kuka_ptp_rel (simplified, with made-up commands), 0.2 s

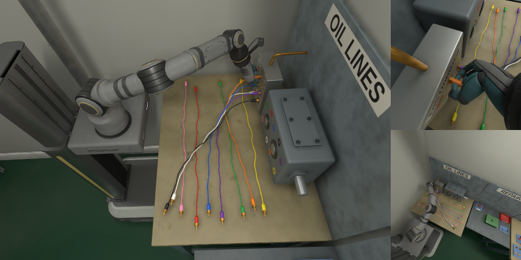R joints 16 62 66 69 101 -68 -19, 649 157 135, 55 48 -69, -1 -82 -58, 0, tips 13 31 89, 15 50 91, 6 38 53. Torso joints 570. Base. Camera 431 -516 810, -5 54 -84, 100 -1 -7

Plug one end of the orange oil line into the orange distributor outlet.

PTP_REL {A1 -0.06, A2 0.07, A3 -0.03, A4 -0.13, A5 0.01, A6 -0.01, A7 -0.07}
GRIP(0.0)
